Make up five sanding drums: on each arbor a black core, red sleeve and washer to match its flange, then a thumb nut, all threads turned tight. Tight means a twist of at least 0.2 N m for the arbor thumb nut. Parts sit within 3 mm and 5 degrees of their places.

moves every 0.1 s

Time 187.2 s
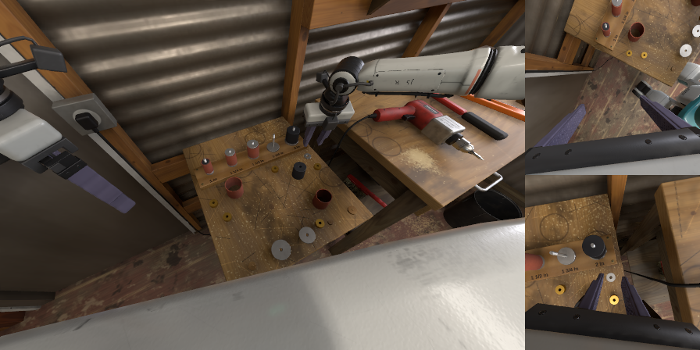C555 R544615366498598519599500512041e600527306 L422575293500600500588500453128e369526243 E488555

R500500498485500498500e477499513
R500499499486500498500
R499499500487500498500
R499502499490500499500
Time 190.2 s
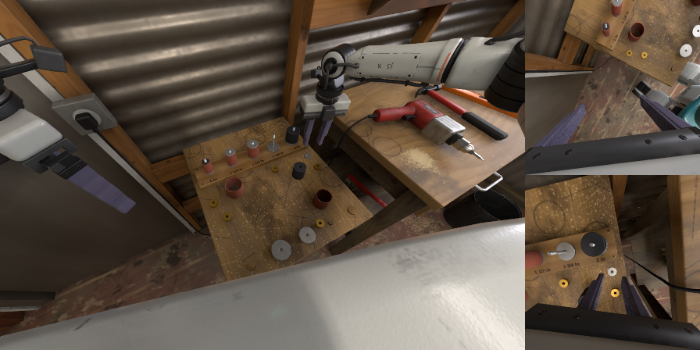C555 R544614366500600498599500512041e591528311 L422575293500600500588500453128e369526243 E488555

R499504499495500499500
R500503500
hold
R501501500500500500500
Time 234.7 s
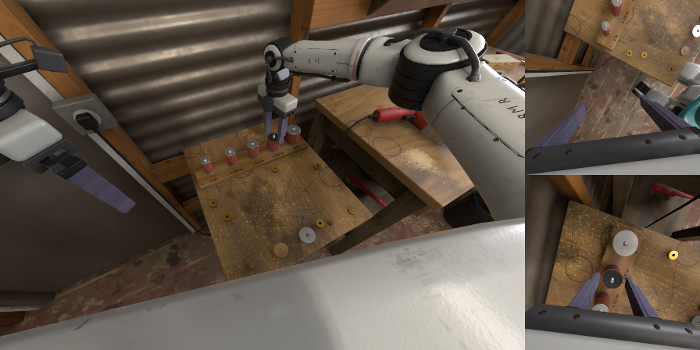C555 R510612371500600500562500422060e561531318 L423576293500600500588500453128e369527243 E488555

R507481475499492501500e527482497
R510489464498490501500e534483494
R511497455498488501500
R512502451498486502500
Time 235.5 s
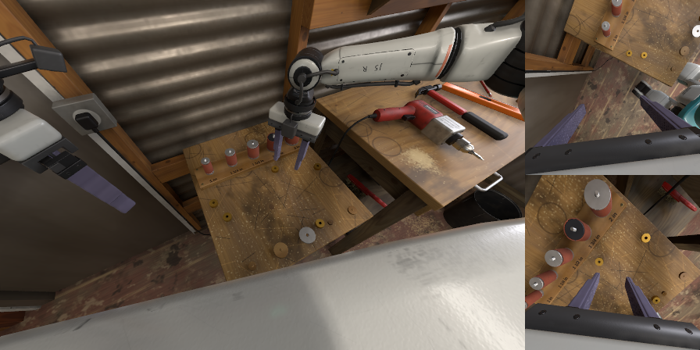C555 R519608335497600495587501450060e589523311 L422575293500600500588500453128e369527243 E488555

R513506449497483501500e522501490
R513507450497483501500e520499490
R513507449496484501500
R514506449496485500500
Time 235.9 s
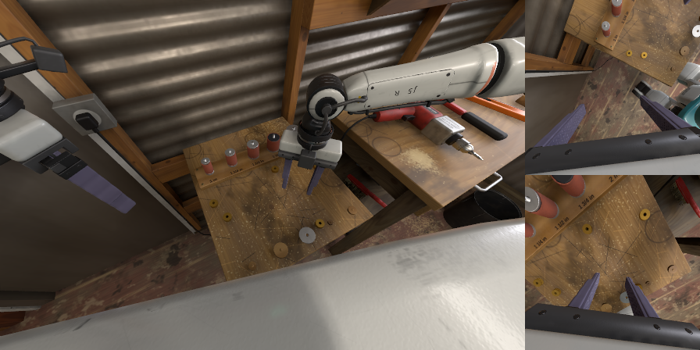C555 R525611313497600491596501473060e598524307 L422576293500600500588500453128e369527243 E488555

R513506450497486500500
R513506453497488500500
R511505460497491500500
R508505470498494500500e504500497
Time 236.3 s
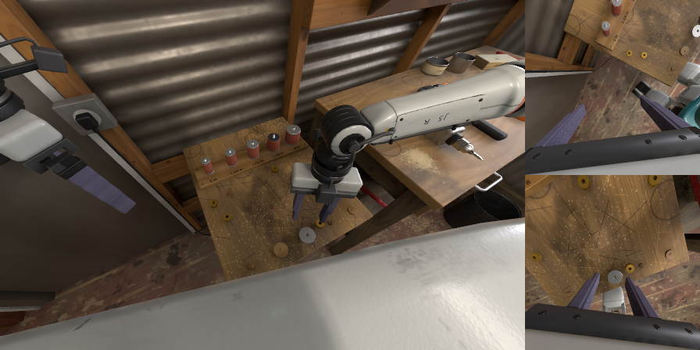C555 R530613295498599488599500490060e603526304 L422576293500600500588500453128e369527243 E488555

R505506482499496500500
R502505491
hold
R500501499
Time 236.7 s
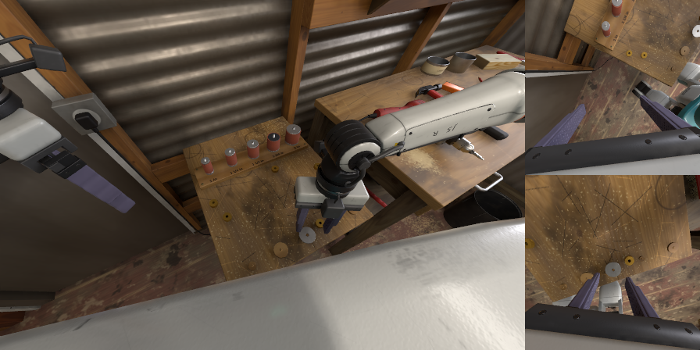C555 R531615288499599486600500495060e604526303 L422575293500600500588500453128e369526243 E488555

hold
hold
hold
R500520501
R500537501
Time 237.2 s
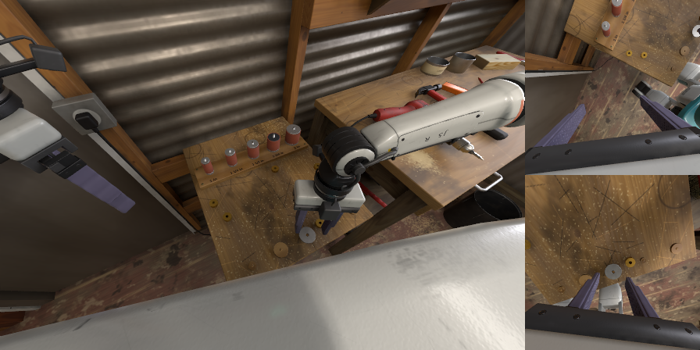C555 R531621288499599486600500495060e603527304 L422575293500600500588500453128e369526243 E488555

R501535500
R500522501
R500512500
R500505500
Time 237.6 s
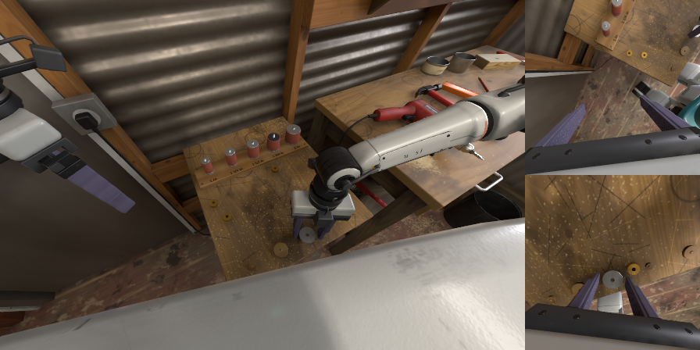C555 R531630288499599486600500495060e601534306 L422575293500600500588500453128e369526243 E488555

R500502500
hold
hold
R500500500500500500475
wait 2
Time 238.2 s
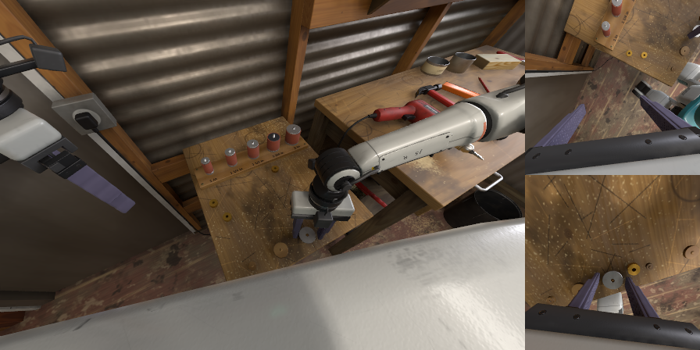C555 R531630288499599486600500495060e601534306 L422575293500600500588500453128e369526243 E488555

hold
hold
hold
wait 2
R499489505
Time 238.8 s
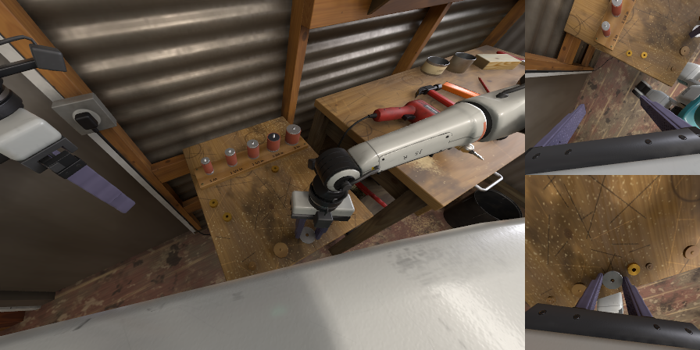C555 R531630288499599486600500495046e601534306 L422575293500600500588500453128e369526243 E488555

R497480513
R493480525500499500500e495485502
R490485537500498499500
R488487546
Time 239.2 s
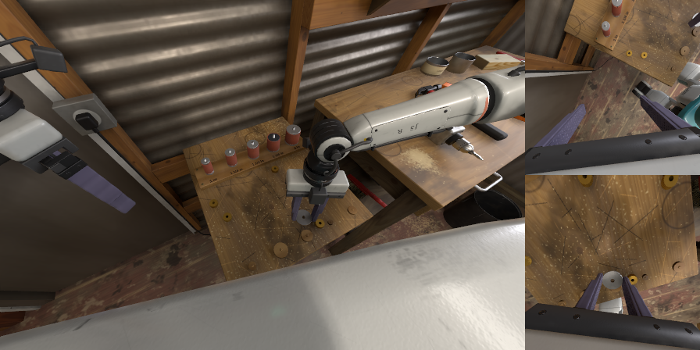C555 R528622301500599486600500496046e599529307 L422575293500600500588500453128e369527243 E488555

R487489549500498500500
R487489550
R487489550501498500500
R487489549501498500500e477496510
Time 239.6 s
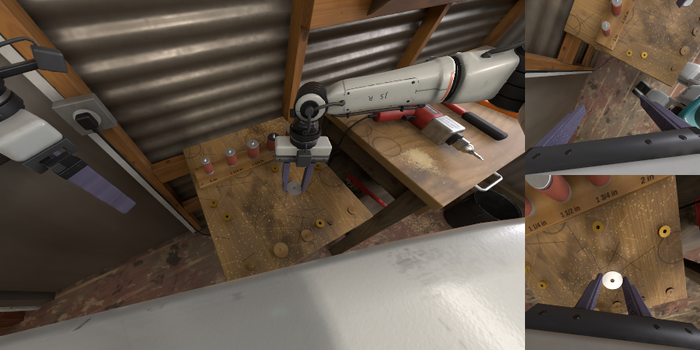C555 R523617323500599485600500499046e592528310 L422575293500600500588500453128e369527243 E488555

R487490549501498500500e475496510
R487489550501498501500
R487489550501498501500
R487489550501498500500
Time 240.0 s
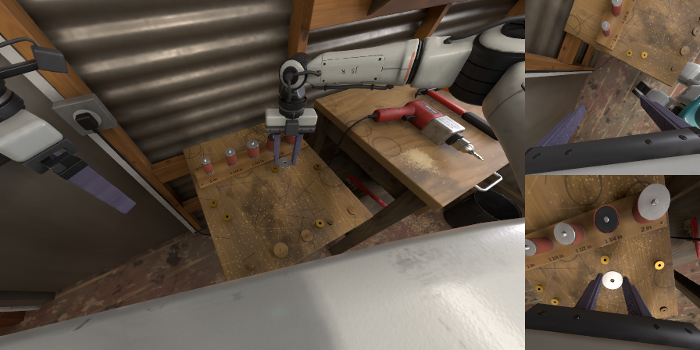C555 R517612344500599485600500502046e580528315 L422576293500600500588500453128e369527243 E488555

R487490550501498500500
R488490549501498500500
R489490547
R490492540502499499500
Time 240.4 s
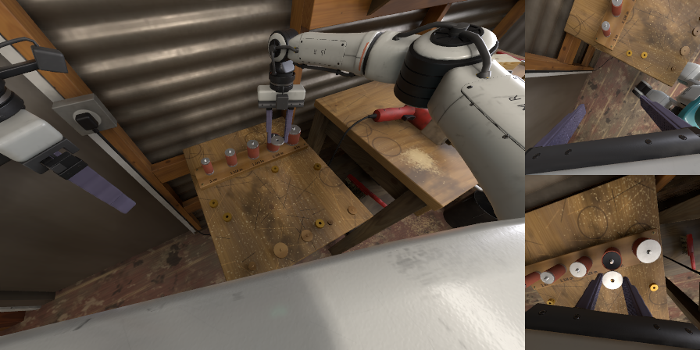C555 R512608365500599485600501505046e562531318 L422576293500600500588500453128e369527243 E488555

R492494532502499499500
R495499521
R498503511
R500504505
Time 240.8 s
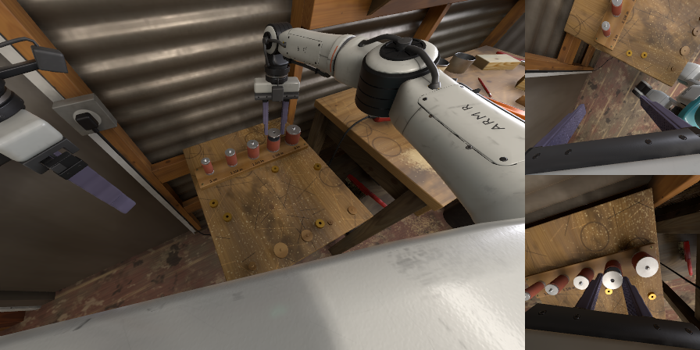C555 R510608372501599486600500506046e547534317 L422576293500600500588500453128e369527243 E488555

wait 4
R500500500
hold
hold
R500501500
R500503500
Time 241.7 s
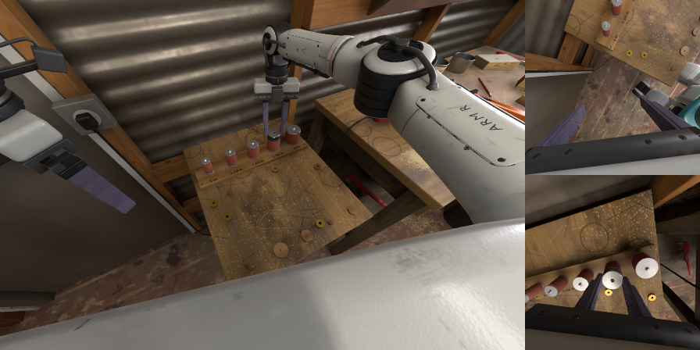C555 R510608372501599486600500506046e546534317 L422576293500600500588500453128e369527243 E488555

R500504500500503500500
R500505500500510500500
R500505500500516500500
R500506499500518500500
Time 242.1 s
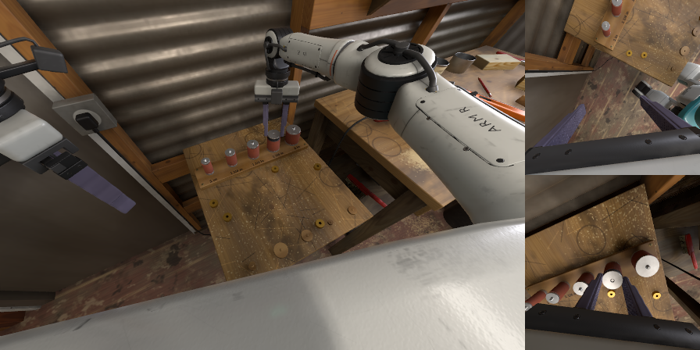C555 R510610372499599486600500492046e548535317 L422576293500600500588500453128e369527243 E488555

R500506499500516500500
R500505500
R500504500
R499503500500500500500
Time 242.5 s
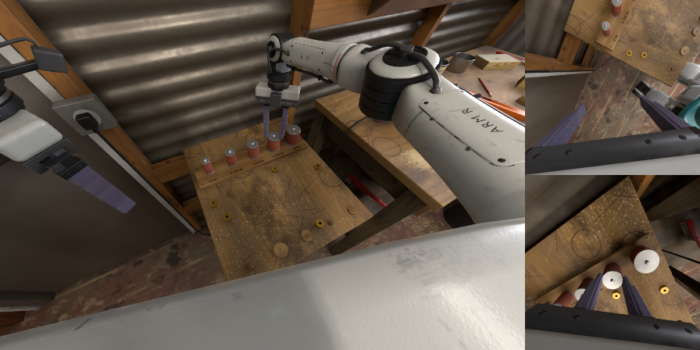C555 R510613372497599487598500478046e550536317 L422576293500600500588500453128e369527243 E488555

hold
hold
R500501500500500501511
hold
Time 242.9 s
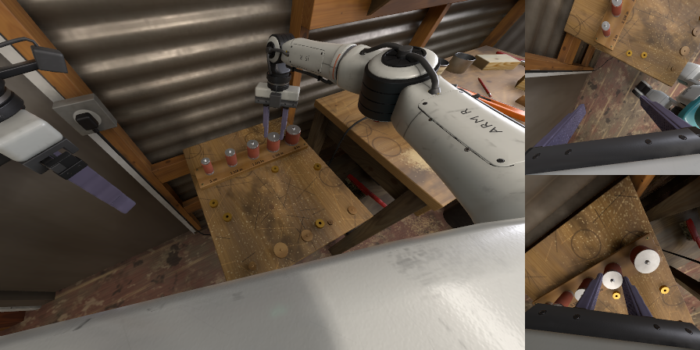C555 R510613372497599487597500478046e550536317 L422576293500600500588500453128e369527243 E488555

hold
hold
hold
hold
hold
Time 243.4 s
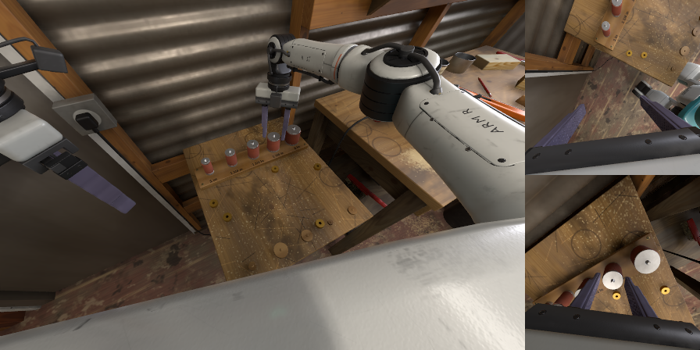C555 R510613372497599487597500478057e550536317 L422576293500600500588500453128e369527243 E488555

hold
R501495496500493500500
R501491491501486499482
R501492489502483499500
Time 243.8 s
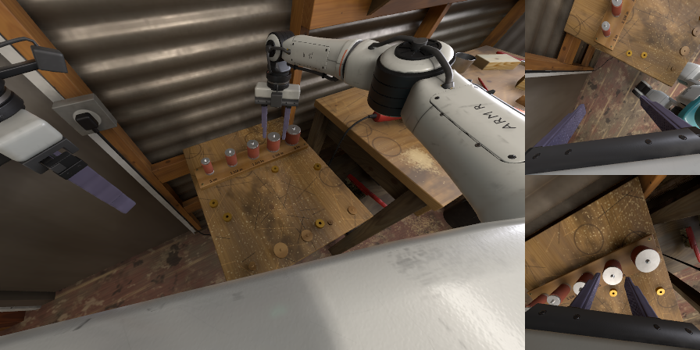C555 R510611370499599488600500491057e553534318 L422576293500600500588500453128e369527243 E488555

R501497488502483500500
R501501488501482501500
R501502489501482501500
R501501490501482500500
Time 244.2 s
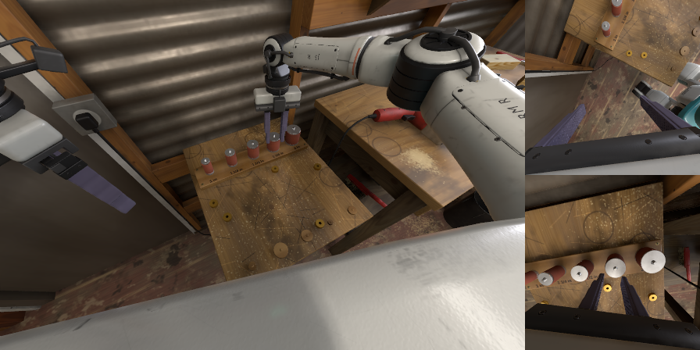C555 R510611365501600490598500518039e560532318 L422576293500600500588500453128e369527243 E488555

R501501490502482500500
R501502490502482501500
R501503490501483501500
R501503490501483501500e509494499
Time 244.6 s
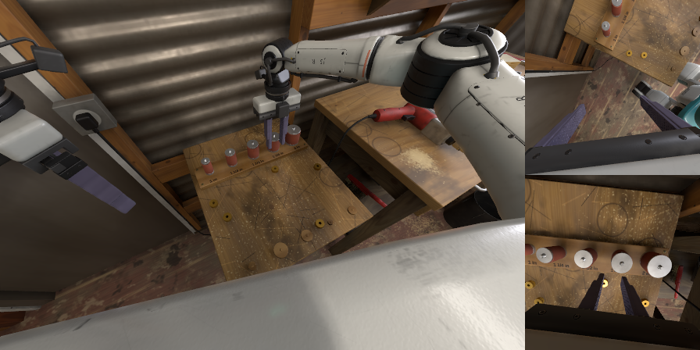C555 R511612361503600494590500544039e565531318 L422576293500600500588500453128e369527243 E488555

R500502490501482501500e509496499
R500502491501482501500e508498499
R501503491501482501500
R500502491501482501500
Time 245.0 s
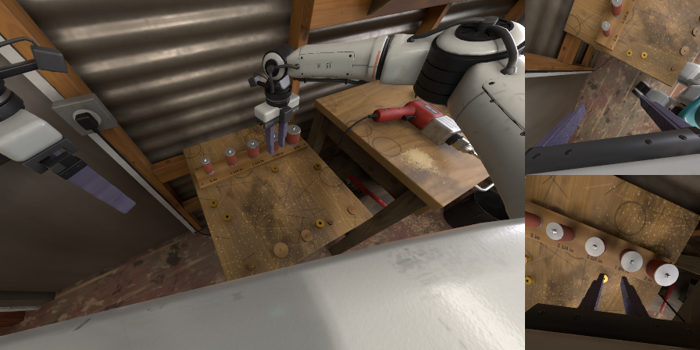C555 R511613357503600497574500567039e569529317 L422576293500600500588500453128e369527243 E488555

R500502489501483501500
R500503489501483501500
R500503489501482502500
R500504487500482502500
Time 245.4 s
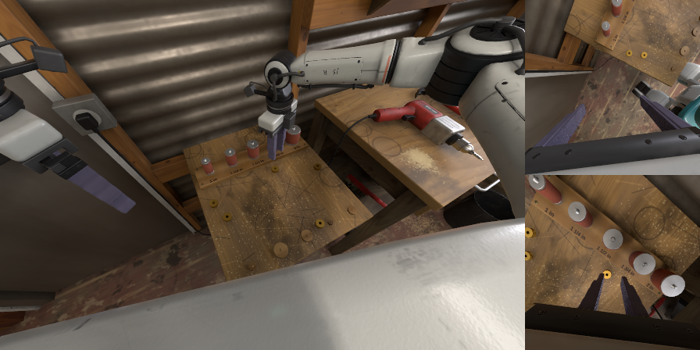C555 R511614352501600499554500584039e573529316 L422576293500600500588500453128e369527243 E488555

R500504487500483501500
R500505490501488501500
R500506493500492501500
hold
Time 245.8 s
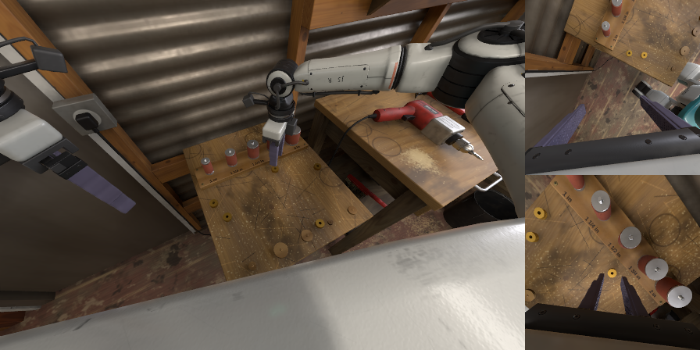C555 R511616348500600500539500592039e576530316 L422575293500600500588500453128e369527243 E488555

R500502499
R500500500
hold
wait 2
R500519500
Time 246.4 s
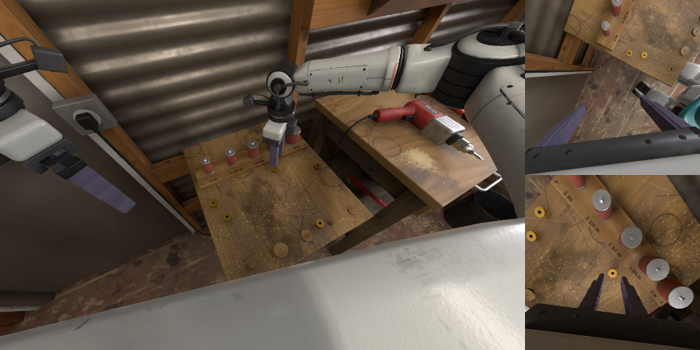C555 R511617348500600500539500592039e576530316 L422576293500600500588500453128e369527243 E488555

R500536500
R500536500
R500523501
R500513499
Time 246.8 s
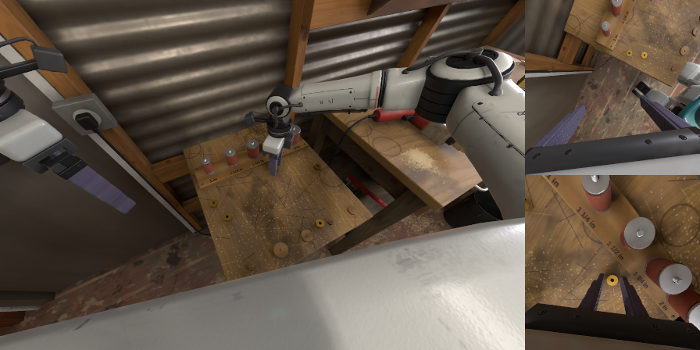C555 R511629348500600499539501592039e574537316 L422576293500600500588500453128e369527243 E488555

R500508500
R500504500
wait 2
R500500500500500500475
hold
